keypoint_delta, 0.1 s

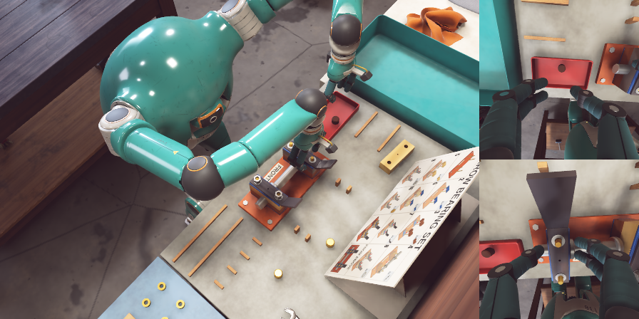R 64 1119 641, -1 100 0, -67 -1 -74, 46, tips 0 -32 145, 12 31 147, -12 31 146. L 158 1067 807, 0 100 1, -66 0 -75, 34, tips 0 26 145, 12 -25 146, -12 -25 147. Base. Camera 1209, -9 86 49, 99 11 0

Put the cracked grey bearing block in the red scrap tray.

R500506500503500503497500497t500500500i500500500m500501500 L500500500503500504497500497t500500500i500500500m500499500 B500500500
